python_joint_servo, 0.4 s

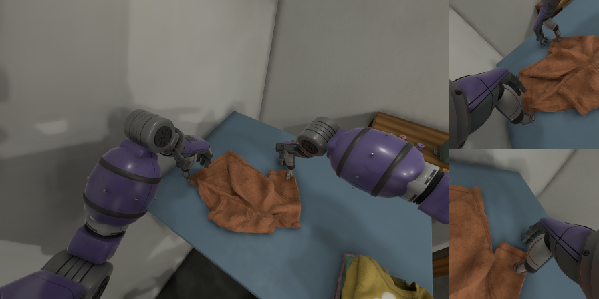R joints 80 35 -76 84 45 -63 47, 564 -132 21, -19 -2 -98, 98 10 -19, 52, tips 15 13 125, 21 80 125, 3 80 125, -12 81 122. L joints 40 16 -13 115 26 -95 -5, 471 134 88, -9 5 -99, -87 48 11, 52, tips 15 -13 124, 21 -81 125, 4 -81 125, -13 -81 122. Torso joints 459. Base. Head 8 48. Camera 152 11 544, 66 9 -74, 14 -99 0
right.servo_j([1.399, 0.603, -1.326, 1.460, 0.790, -1.100, 0.827])
right.gripper.move(0.052)
right.move_thumb(0.015, 0.013, 0.125)
right.move_index(0.021, 0.080, 0.125)
right.move_middle(0.003, 0.080, 0.125)
right.move_ring(-0.012, 0.081, 0.122)
left.servo_j([0.690, 0.275, -0.225, 2.003, 0.458, -1.663, -0.093])
left.gripper.move(0.052)
left.move_thumb(0.015, -0.013, 0.124)
left.move_index(0.021, -0.081, 0.125)
left.move_middle(0.004, -0.081, 0.125)
left.move_ring(-0.013, -0.081, 0.122)
torso.move(0.459)
base.move(0.000, 0.000, 0.000)
head.move(0.139, 0.836)

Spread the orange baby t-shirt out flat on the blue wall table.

right.servo_j([1.391, 0.599, -1.328, 1.449, 0.784, -1.091, 0.827])
right.gripper.move(0.049)
right.move_thumb(0.015, 0.016, 0.125)
right.move_index(0.021, 0.076, 0.126)
right.move_middle(0.004, 0.078, 0.126)
right.move_ring(-0.012, 0.078, 0.122)
left.servo_j([0.691, 0.275, -0.225, 2.001, 0.458, -1.663, -0.093])
